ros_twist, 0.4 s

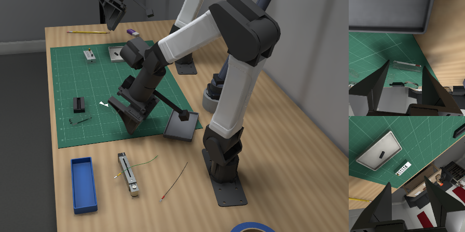R 316 -339 118, 55 27 -79, 13 90 40, 75. L 256 97 15, 39 -25 -89, 53 85 0, 75. Camera 314 953 660, -15 -80 -58, -99 14 6

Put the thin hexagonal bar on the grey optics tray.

right_twist: {linear: {x: 0.000, y: 0.000, z: 0.000}, angular: {x: 0.00, y: 0.00, z: 0.00}}
right_gripper: {position: 0.075}
left_twist: {linear: {x: 0.008, y: -0.004, z: -0.001}, angular: {x: -0.01, y: -0.02, z: 0.01}}
left_gripper: {position: 0.057}
